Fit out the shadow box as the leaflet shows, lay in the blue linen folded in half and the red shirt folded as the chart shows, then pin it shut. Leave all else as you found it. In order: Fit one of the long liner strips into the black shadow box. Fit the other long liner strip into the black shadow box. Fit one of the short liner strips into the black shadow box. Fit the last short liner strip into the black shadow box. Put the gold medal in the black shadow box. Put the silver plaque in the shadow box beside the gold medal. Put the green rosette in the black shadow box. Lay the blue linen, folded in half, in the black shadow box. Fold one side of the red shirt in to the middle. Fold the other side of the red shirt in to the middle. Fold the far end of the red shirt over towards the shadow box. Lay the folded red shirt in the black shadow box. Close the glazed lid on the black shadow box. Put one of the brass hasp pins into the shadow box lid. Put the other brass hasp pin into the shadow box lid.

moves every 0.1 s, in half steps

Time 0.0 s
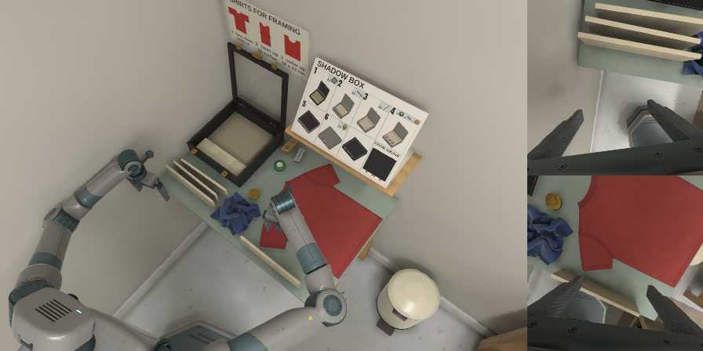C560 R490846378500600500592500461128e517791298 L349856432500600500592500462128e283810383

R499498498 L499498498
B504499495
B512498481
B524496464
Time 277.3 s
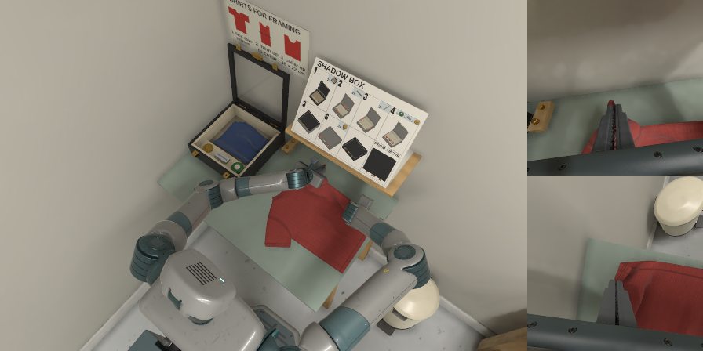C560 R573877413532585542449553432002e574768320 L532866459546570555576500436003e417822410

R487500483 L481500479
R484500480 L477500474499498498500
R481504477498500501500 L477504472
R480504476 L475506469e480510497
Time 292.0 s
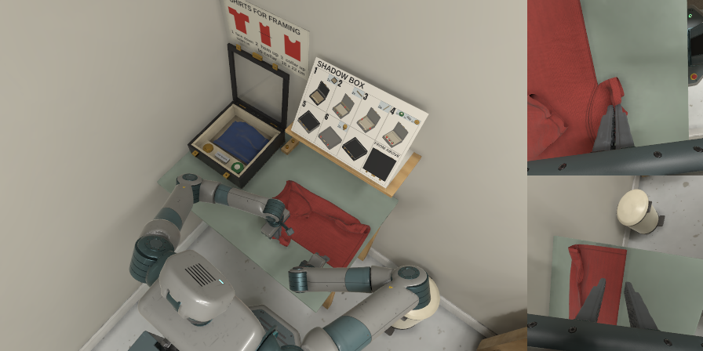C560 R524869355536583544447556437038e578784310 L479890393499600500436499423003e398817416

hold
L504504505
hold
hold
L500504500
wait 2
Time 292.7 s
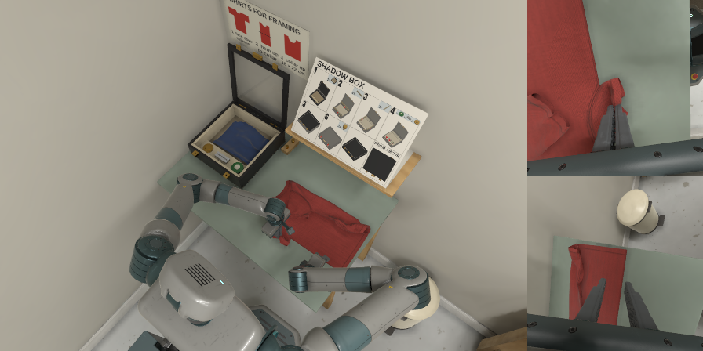C560 R524869355536583544447556437038e578784310 L480890393499600500436500423003e399817416

hold
L501492502501500497500
L503484503504500494500
L505476507508500493500
L505468507508500493500
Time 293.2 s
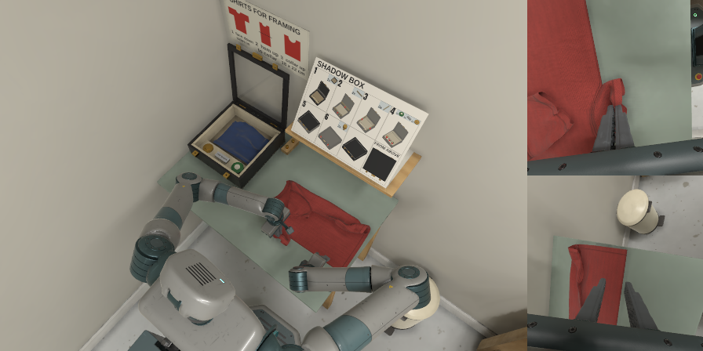C560 R525869355536583543447556437038e578784310 L480888394502600503436504423003e398817417

L505462509510500492500
L508460510510500492500
L511460513508500493500
L512458515506500493500
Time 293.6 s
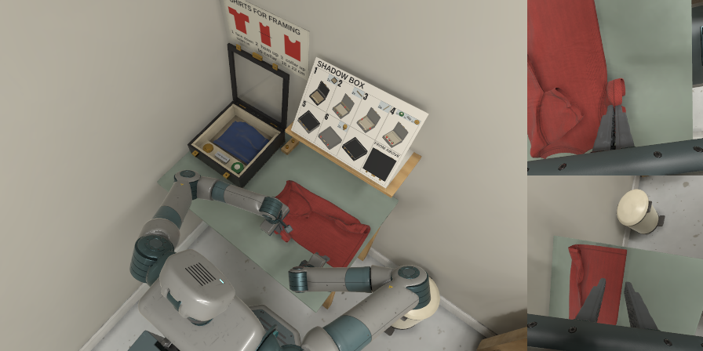C560 R524869355536583544447556437038e578784310 L482881397507599508437510423003e397814418

L516458520505500496500
L519458521505500496500
L522460524505500496500
L523464526505500496500
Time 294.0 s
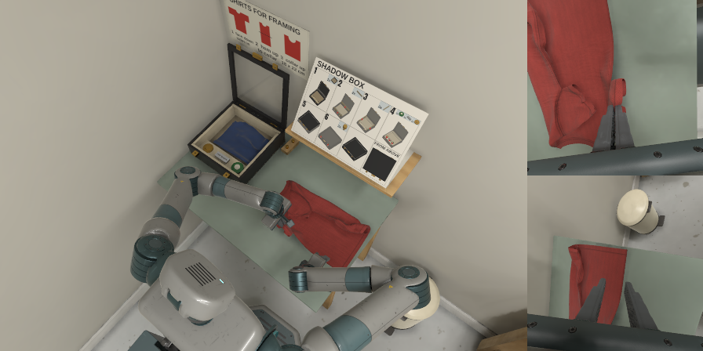C560 R524869355536583544447556437038e578784310 L485874401509599510437514424003e398811420

L523470528
L524474529
L525476531502500499500
L524480529
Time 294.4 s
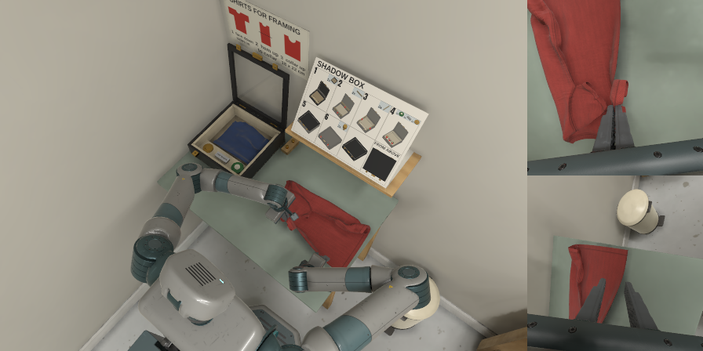C560 R524869355536583544447556437038e578784310 L490870406510599511437515424003e401808422

L523482528
L523484526
L519486523
L515488518
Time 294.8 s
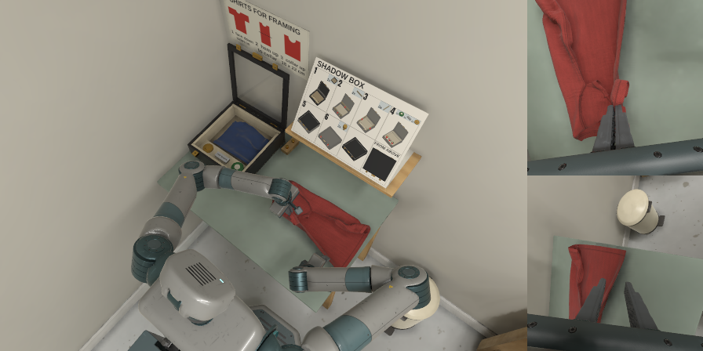C560 R524869355536583544447556437038e578784310 L494868411510599511437515424003e404806423

L509492512
hold
hold
hold
L499498498
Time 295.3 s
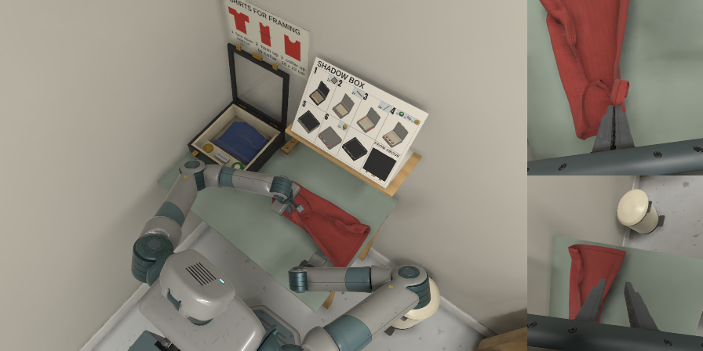C560 R524869355536583544447556437038e578784310 L494867412510599512437515424003e405805423

hold
hold
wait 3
R503506497500502500500 L503498501
R507516497501504497497 L507498506
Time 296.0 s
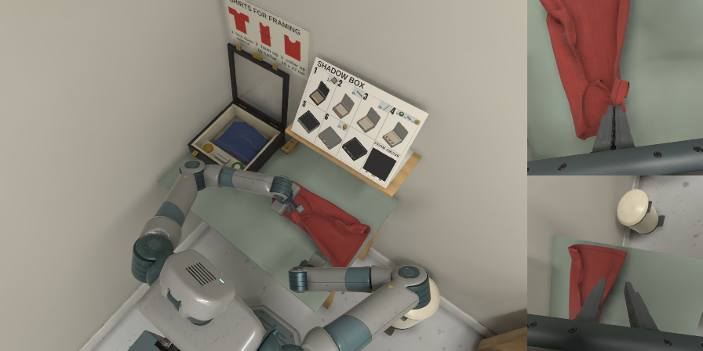C560 R525869355536583543447556437038e578784310 L495867412510599512437515424003e405805423

R511526496501508497500 L510498509
R514532497501510497500 L511498513
R516534496502512499500 L512498515
R518536497502510499500 L512500515
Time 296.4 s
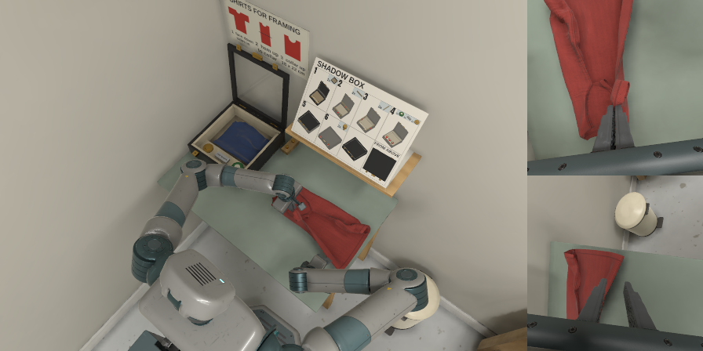C560 R527874355539582542444557440035e577789309 L497867414510599512437515424003e407805423

R519538499502508499500 L515502516
R518538502502506499500 L515506516
R517536506 L515506516
R516532509e499506496 L515508516
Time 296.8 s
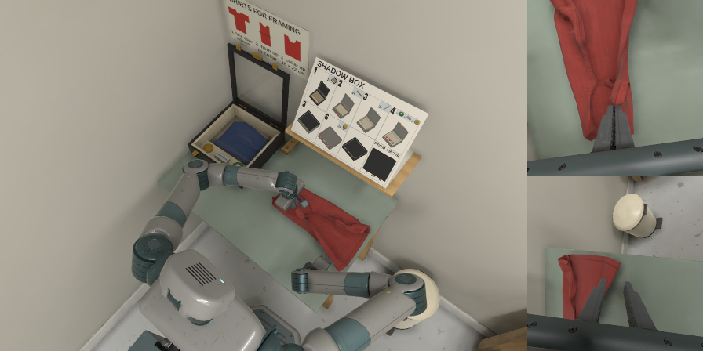C560 R530881355541581541442558443035e577793307 L499868417510599511437515424003e409805423

R514526510 L512508515
R512522508 L509508512
R508514503 L505504507
hold
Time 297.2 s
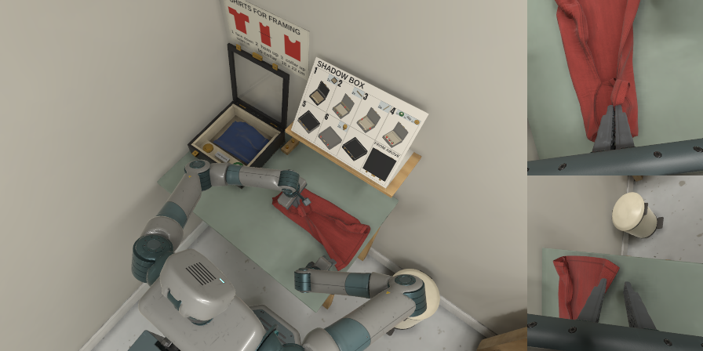C560 R533886357541581541442558443035e577793306 L501870420510599511437515424003e410805422

hold
hold
hold
hold
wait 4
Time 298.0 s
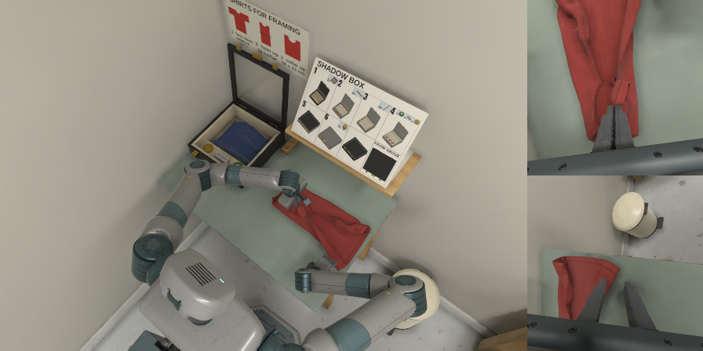C560 R533886357541581541442558443035e577793306 L501870420510599512437515424003e410805422

R493498515
R487500533
R483500545
R482500548
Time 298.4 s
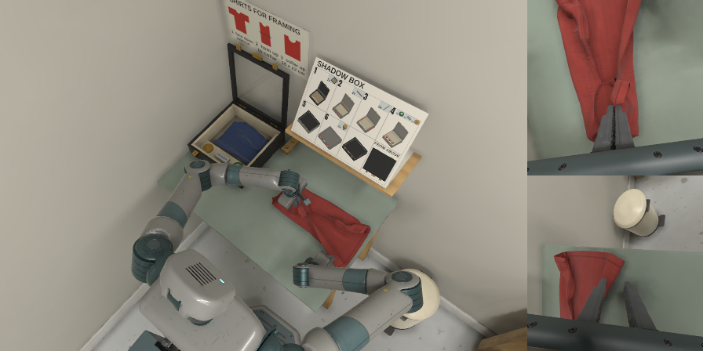C560 R531886363541581541442558443035e575794309 L501870420510599512437515424003e410805422

R488498543
R495498538
R508496531
R514496525
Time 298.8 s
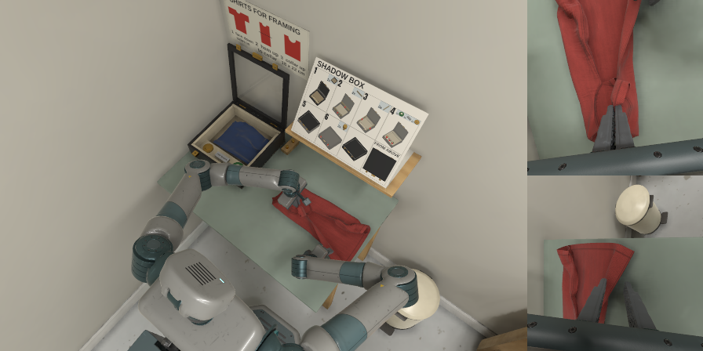C560 R531886369542581541442558443035e573793313 L501870420510599512437515424003e410805422

R517496523
R519496521e504484505
R518498514
R519498506
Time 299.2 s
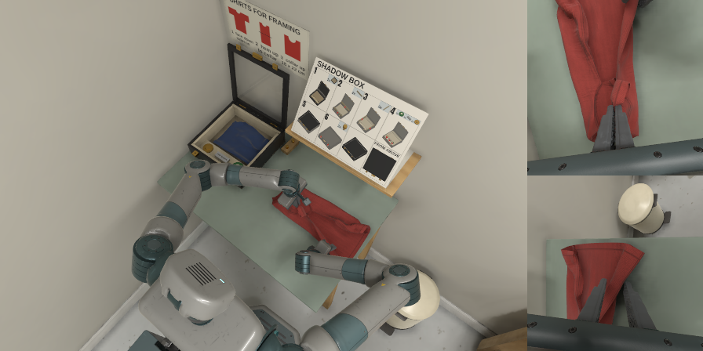C560 R534886373541581541442558443035e573791313 L501870420510599512437515424003e410805422

R518498495
R517496489
R517498483
R517498478
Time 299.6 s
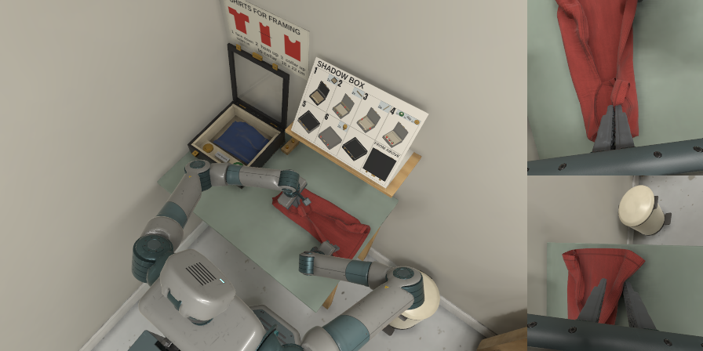C560 R537886371541581541442558443035e575790311 L501870420510599512437515424003e410805422

R516498479
R514498480
R510498486
hold
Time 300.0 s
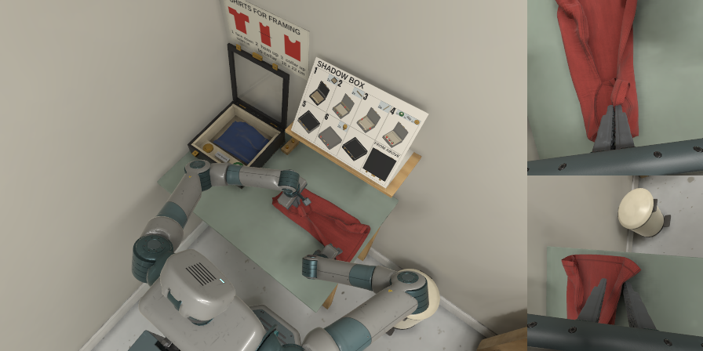C560 R540886368541581541442558443035e578789308 L501870420510599512437515424003e410805422

hold
hold
hold
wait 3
R497500497499500498490
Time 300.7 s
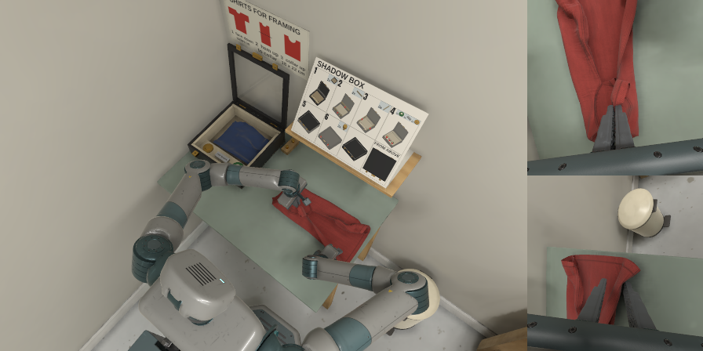C560 R540886368541581541442558443035e578789307 L501870420510599512437515424003e410805422

R495504493499500498480
R493508492
R493508492500500500493
R491508493500500500493
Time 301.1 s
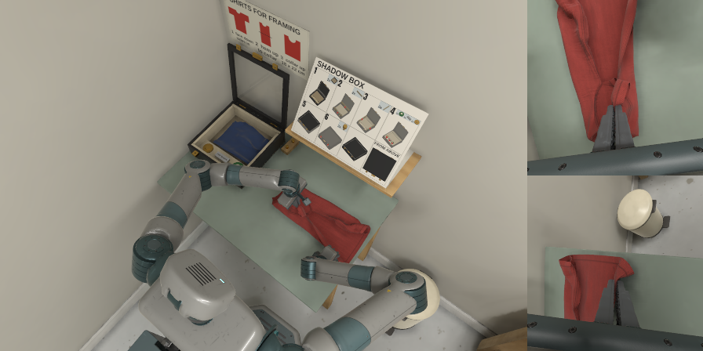C560 R539887367542581541442558443005e577791308 L501870420510599512437515424003e410805422

R493508492500500500495
hold
hold
hold
hold
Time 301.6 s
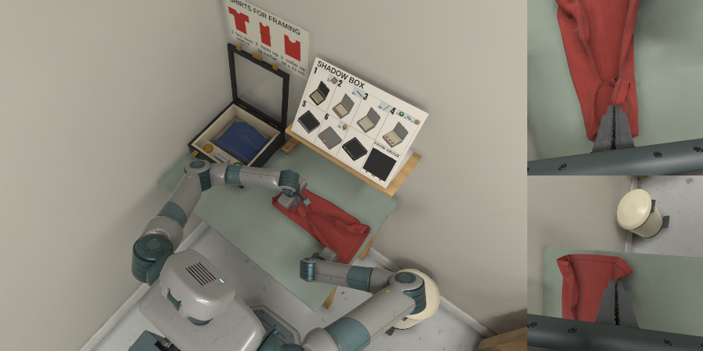C560 R538888367542581541442558443003e577792308 L501870420510599512437515424003e410805422

hold
R499492498497498503500
R499484496494496507500
R500476496491494510500 L500500500
R500472496489494511500e519454495
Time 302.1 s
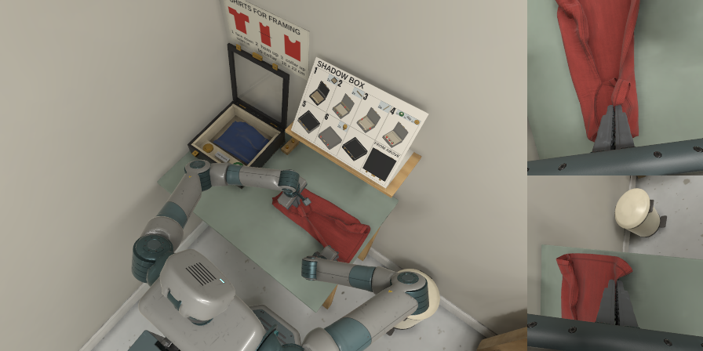C560 R538886366539583539442555440003e578789307 L501870420510599512437515424003e410805422

R504472499487494511500e518450497
R504474500486494514500e518448495 L501500497
R508478505482494515500
R512480510479496519500 L502502499
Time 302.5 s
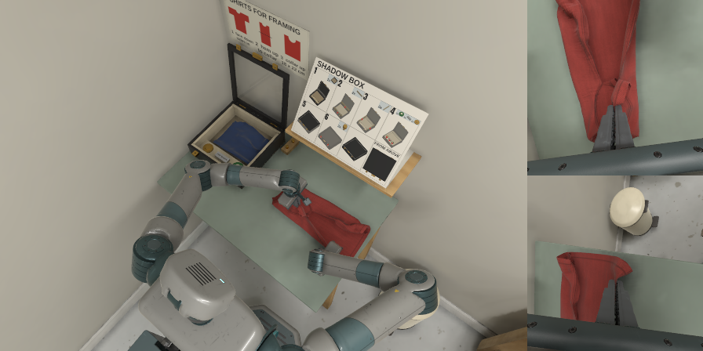C560 R539882367531589533440545434003e581780306 L502870420510599512437515424003e410805422

R515484511476496520500 L500504500
R516484515474496523500 L501504502
R515486518474494523500 L501506502
R516490520474496523500 L503508503499500503500
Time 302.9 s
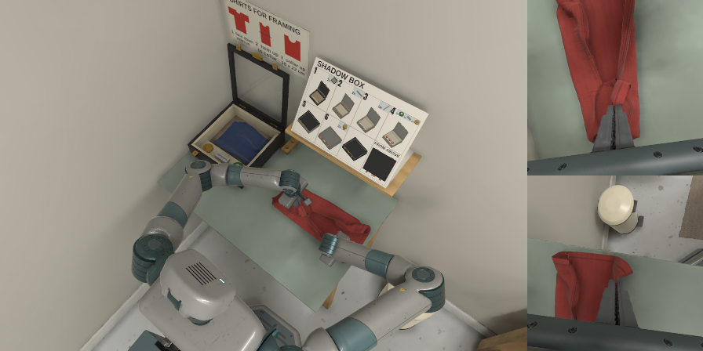C560 R542879369518596520438527427003e583771306 L502871420510599512437515424003e411805422

R515496518474496523500 L505512507
R518500519474498523500 L508516510497500503500
R516506520476500520500 L509520512497500503500
R516508520476500520500 L511522511495500504500
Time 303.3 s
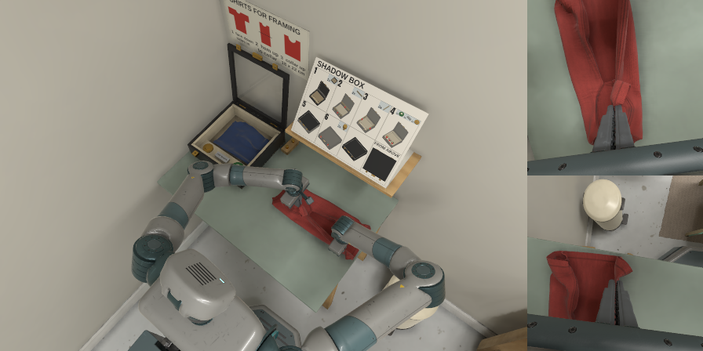C560 R545879373505600505436507423003e582768309 L503874422508599510437513423003e413806421

R513512517479500517500e479516529 L511522511
R512512515482500515500e480518527 L511522511496500501500
R509514512485500512500 L509522512
R507514508489500511500 L506522511498500501500
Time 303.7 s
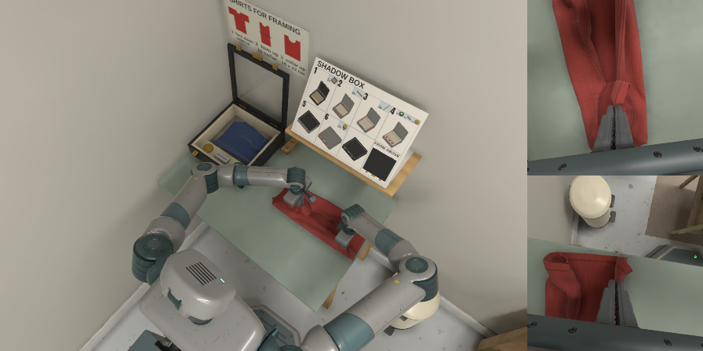C560 R548882376495600494436492423003e579771313 L505879424506600507437509423003e416807420

R505514507490500508500 L505520509
R504512505492500507500 L507518506
L505512502500500500500
R501502502
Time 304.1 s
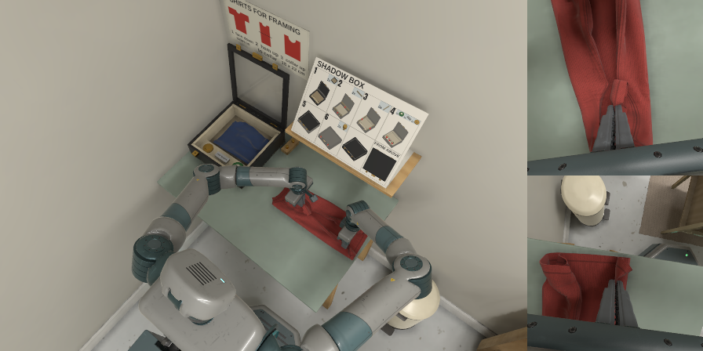C560 R549884378490599488437485424003e577774315 L507882426506600506437509423003e418808419

hold
R499498498
hold
hold
R497498493504500494530 L491498493497502503518
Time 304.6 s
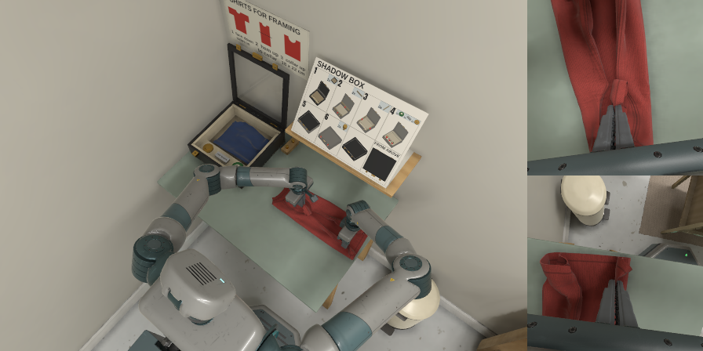C560 R549885378490599489437485424003e577774315 L507883426506600506437509423003e418808419

R495498487511500489540 L486498486495502504529
R497500482515500488535 L483500483496500506500
R502500478513500489500 L485502484495500504500
R510502477510500492500 L491506488495500504500
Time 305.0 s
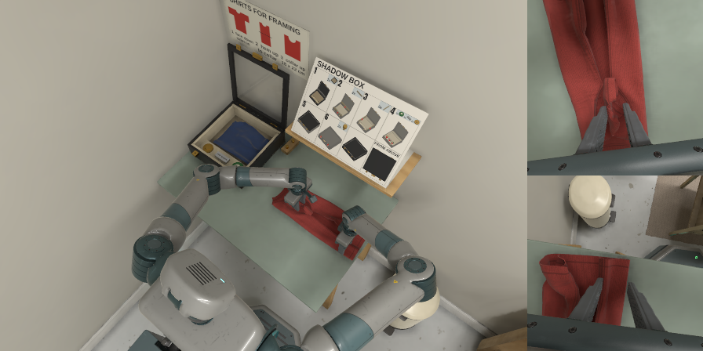C560 R549885375497600495436494423049e580772312 L504883424503600504436505423032e417808419

R519504478507500495500 L495508493495500504500
R524504478505500496500 L499510496495500504500
R524504480505500496494 L500510500495500504497
R520502490 L507506508498500501500
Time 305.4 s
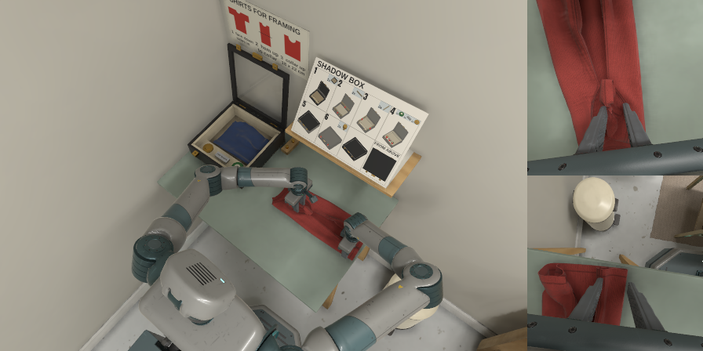C560 R552886372500600499436499423045e582771308 L504885423501600501436501423028e419809419

R517502500502500499493 L513502518503500497496
R514500508 L521500526507500495500
R511500511500500500494 L524498529509500495497
R511498513 L524498529509500495500
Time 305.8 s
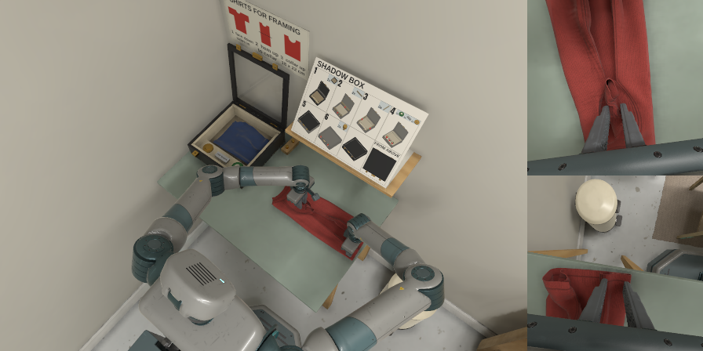C560 R555886373500600500436500423032e583772307 L507885427502600503436504423021e421808418

R511500513500500500494 L524498529510500492496
R511498513 L525498531510500492500
R509500514500500500493 L525498531508500493497
R509498514 L525496531508500493500
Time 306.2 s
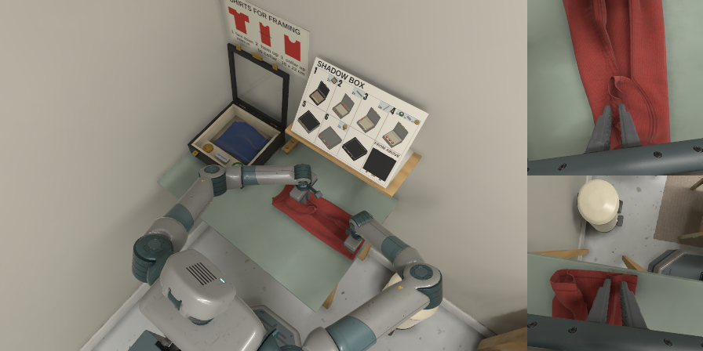C560 R558886375500600500436500423019e582772308 L512885433507599508436510424014e423808418

R512500515501500497491e490502514 L524496529510500492495
R512496515505500496500e493498511 L523490528514500491500
R510488515510500492505e498488507 L522484524515500488506
R500468506515500488500 L517466511513500489500e493488509
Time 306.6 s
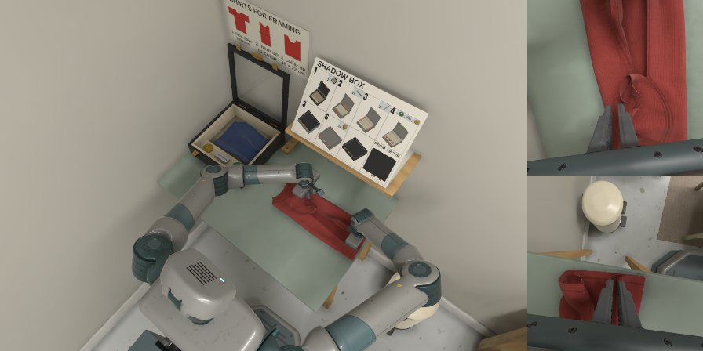C560 R560886378502600502436503423015e581771309 L516884438512598515437519425015e424807418

R490448497520500484505 L512450498513500489505
R481430490521500483500 L508434486511500489500
R477424485521500483505 L504430481512500491505
R477420483521500483500 L503428480512500491500
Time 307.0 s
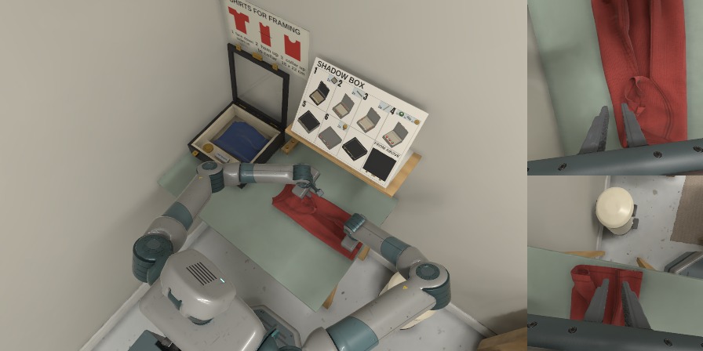C560 R558876377512598514437518424025e585763305 L518875437518596522438528426025e421804420

R477424485520500484500 L506432481510500492500
R485448489513500489500 L501452487506500493500
R490474495 L502474493503500497500
R497492499 L499494496
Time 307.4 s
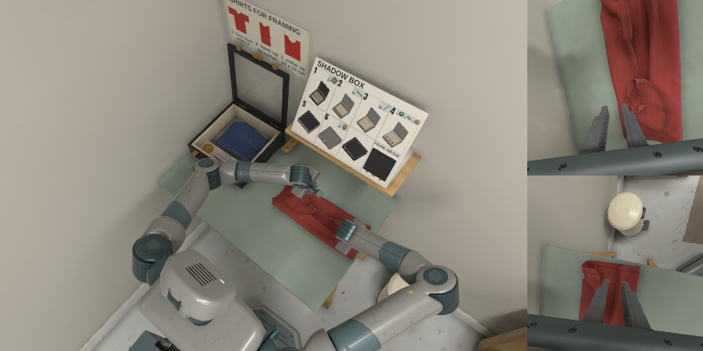C560 R555866375519596523439529426025e586758302 L519866434522594526440534428025e419802422

hold
hold
hold
hold
hold
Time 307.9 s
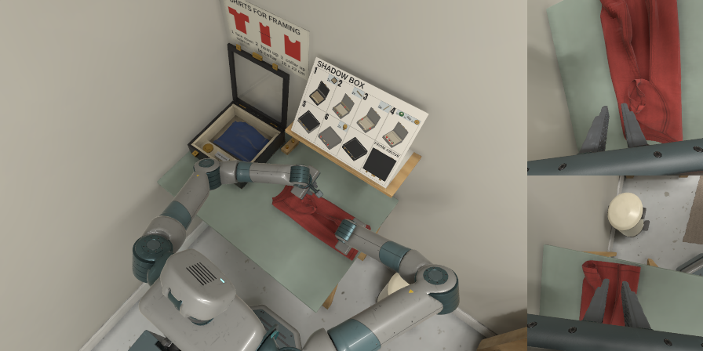C560 R555866375519596522439529426025e586758302 L519866434522594526440534428025e419802422

hold
L498498501
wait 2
R502498506499488496503 L497498482495488493503
R507498512495476493504 L497496465490474485504
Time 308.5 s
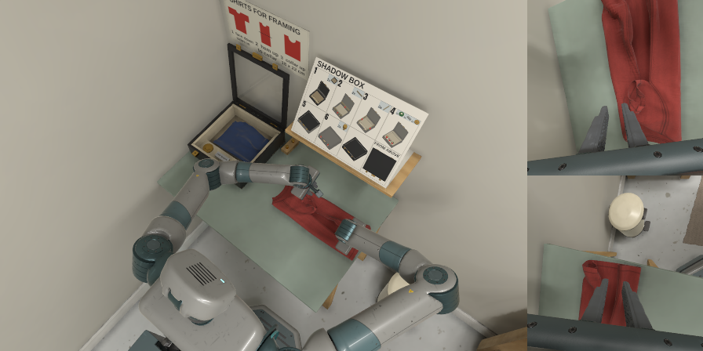C560 R555866376519596522442529424029e586758302 L519866433523594526443534425029e419803422

R510498520493466492500 L497496452488464479500
R510498522492464490500 L497494452487462477500
R510498522492464490500e485482527 L496496450487462477500
R512498521492464490504 L496496450485464478504
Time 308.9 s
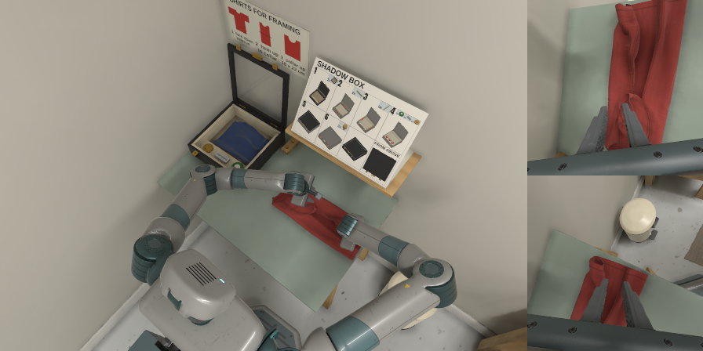C560 R557866380520596522462528412033e585756306 L519865425530592524466534412033e415809419

R510496522493464492500 L498498449485464478500
R510498520493464492500 L498496449485464478500
R510498520493462492500e493504511 L498498449488462479500
R512498521492462490504e493516511 L498496449488462479503
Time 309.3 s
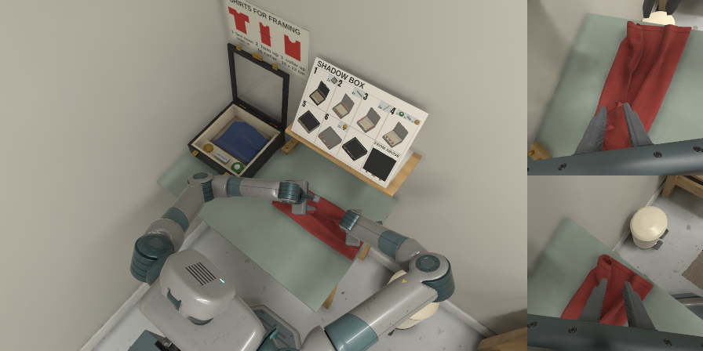C560 R559866384519596522484525405037e583753309 L518865416536590524492529405036e411816416

R512498519492464490500e495514510 L498496449487462477500e487542473
R512498521492464490500 L499496451487464477500
R510498520492464490500 L501496451487464477500
R510502520492462490505 L507500450490464478505
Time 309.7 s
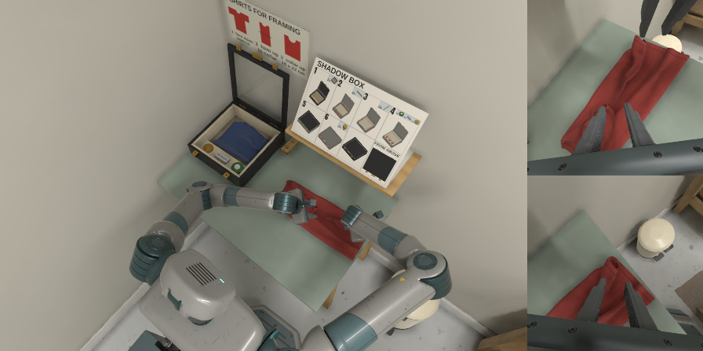C560 R562866388520596521507520402042e582754311 L518865408543587525517520403041e409824410

R510504522492460490500 L518502451492464479500
R511506524493458488500e489510517 L528506449497464480503
R511508524493458488500e489516517 L535508450497462482500
R511510524493456488505 L536508448500462483500
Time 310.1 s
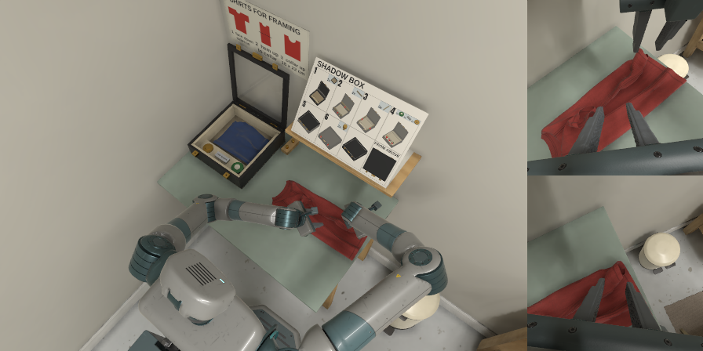C560 R564868392521595522533514407047e580755314 L523866399546582533540514409044e413833401

R511508524493456488500e493518511 L538506449500464483500
R511508524493456488500e496526506 L537506450500464483505e536530459
R509508522495458487500 L537508450499464481500e548538428
R509508524495458487505 L537506450501464480503e549538420
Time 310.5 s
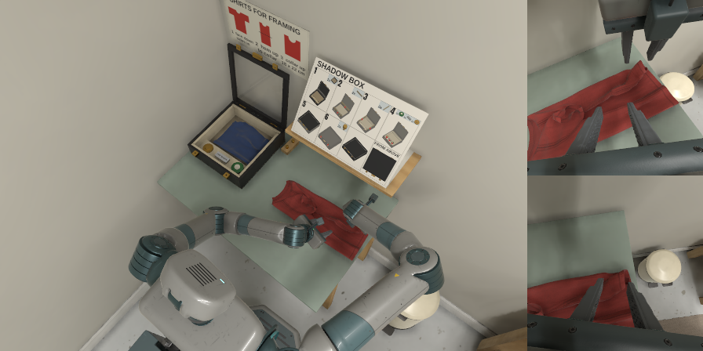C560 R566869397522595524557508418052e579758315 L530868391547577543560508421052e421840391

R509510522493458488500 L536510448500464483500
R509510522494458489500 L535508452500464483500
R507512519495468491500e490516512 L539512455501472485500
R505516513498478494500e497530503 L545520460500482489500
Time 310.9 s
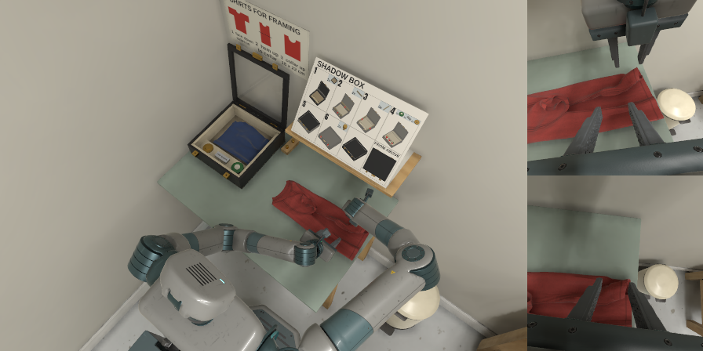C560 R568872400522594526575501433052e577759318 L537870382544573552575501434052e430846376

R504520509499488496500e496536501 L549524464
R501524504e499542498 L551530470499496498500
R501522504 L550528473
R501526502 L546532474
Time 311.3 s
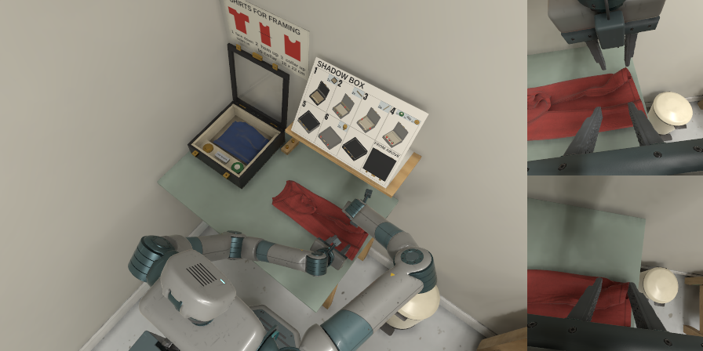C560 R569876401522594526577500436052e577765317 L546876377544573553577500436052e437847368

R499524503 L539528479
R498526501 L532528483
R498528501 L522530490
R497532499 L515530494e509494495
